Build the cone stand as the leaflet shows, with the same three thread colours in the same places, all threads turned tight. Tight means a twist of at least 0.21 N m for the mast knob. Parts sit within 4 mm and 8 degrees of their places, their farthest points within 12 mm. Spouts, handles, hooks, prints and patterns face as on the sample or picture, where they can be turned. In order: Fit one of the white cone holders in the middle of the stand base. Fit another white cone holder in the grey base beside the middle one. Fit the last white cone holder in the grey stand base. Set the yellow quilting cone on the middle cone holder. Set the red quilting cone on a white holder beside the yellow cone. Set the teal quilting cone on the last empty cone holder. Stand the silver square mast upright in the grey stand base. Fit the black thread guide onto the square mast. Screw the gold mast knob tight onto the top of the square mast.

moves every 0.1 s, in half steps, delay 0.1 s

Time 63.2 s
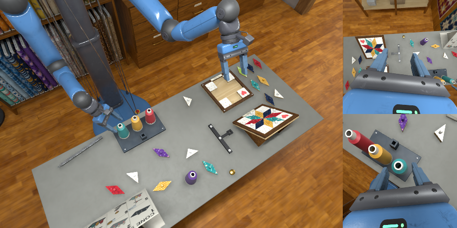C562 R429748365553584488478499402063e349715434 L559660376527581447406510467063e498665445

R464514491501432518500
R464518489498432517500
R464518489497432518500
R464516489494432516500
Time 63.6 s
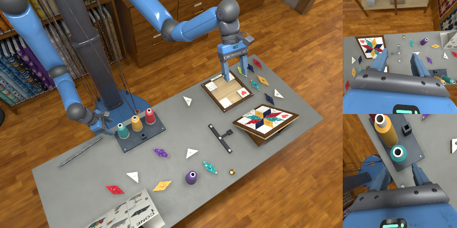C562 R421751362541590512529500404063e355713424 L559660376527581447406510467063e498665445

R461514488492432515500
R461514486489430513500
R462514483487430512500
R462514483486432510500
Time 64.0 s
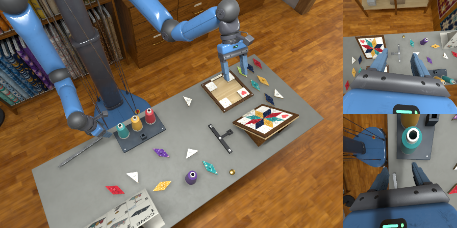C562 R411754359519596522578499437063e360710414 L559660376527581447406510467063e498665445

R464512483484432511500
R464510481484430509500
R466510480483430505500
R466508480482432501500
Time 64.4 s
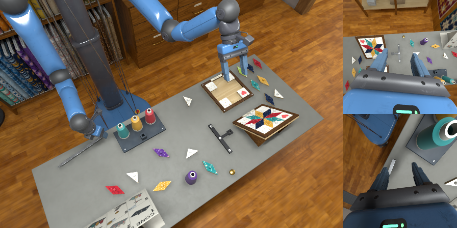C562 R404757355504598518598500479063e361710413 L559660376527581447406510467063e498665445

R468508480483432498500
R467508478483432498500
R469508477482430497500
R469508479484430494500
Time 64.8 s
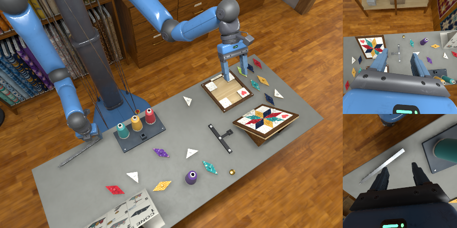C562 R397759351499600505595500531063e359711416 L559660376527581447406510467063e498665445

R470508481485432492500
R472506481487432489500
R474504480489430489500
R474506482488430487500
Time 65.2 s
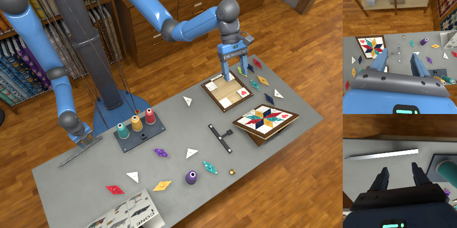C562 R391760346506600495567499575063e354713421 L559660376527581447406510467063e498665445

R475506484490432486500
R473504485494432485500
R473504485496432485500
R473504487497430482500
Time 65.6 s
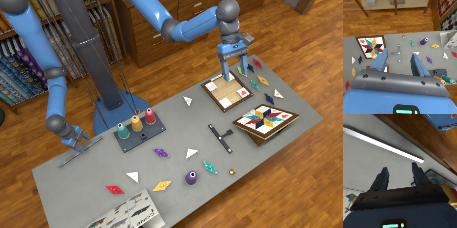C562 R385762343521598496520500598063e351713422 L559660376527581447406510467063e498665445

R474504488500430484500
R472504489502432485500
R472508489504434484500
R473512491506436486500
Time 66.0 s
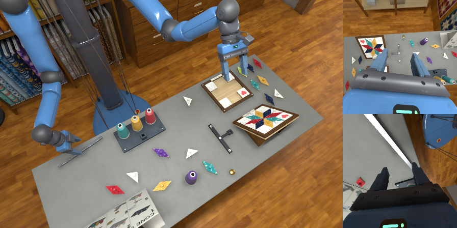C562 R378763340533594513462500593063e349711411 L559660376527581447406510467063e498665445

R476516494508446490500
R482522495504462493500
R491520498503478495500
R496508501
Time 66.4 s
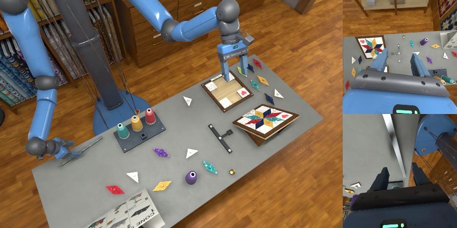C562 R374768339533590527436500577063e348707402 L559660376527581447406510467063e498665445

hold
hold
R500502500498500501493
R500516500
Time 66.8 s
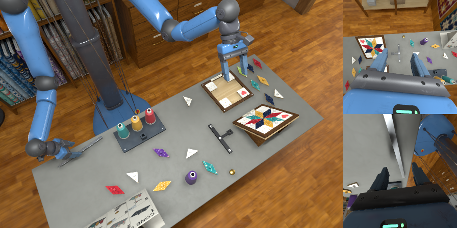C562 R374768339532591527435500576063e348707402 L559660376527581447406510467063e498665445

R500532500
R500540500
R498540501
R498532501500500500493
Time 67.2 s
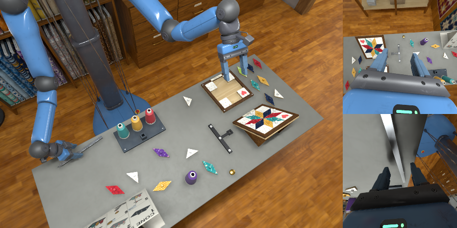C562 R374776339532591527435500576056e349707401 L559660376527581447406510467063e498665445

R500522500
R500510500500500500493
hold
R500500500498500501493
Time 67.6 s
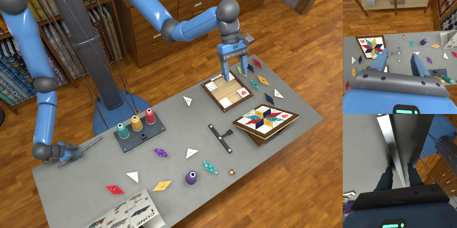C562 R374779339532590528435500576042e349706400 L559660376527581447406510467063e498665445

R500500500
R500498500500500500493
hold
R500500500500500500472
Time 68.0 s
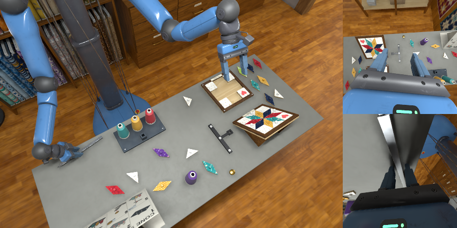C562 R374779339532591527435500576028e349706400 L559660376527581447406510467063e498665445

hold
hold
hold
R500496500
R504478501499498502500
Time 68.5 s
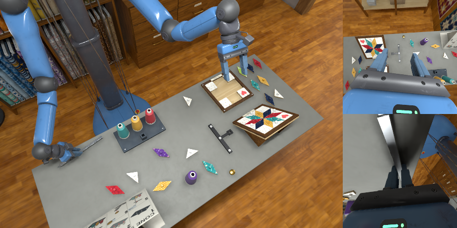C562 R374779339532591527435500576014e349706400 L559660376527581447406510467063e498665445

R513456501495492505500
R533442499485480514500
R553436498475468523500
R571440495466460528500
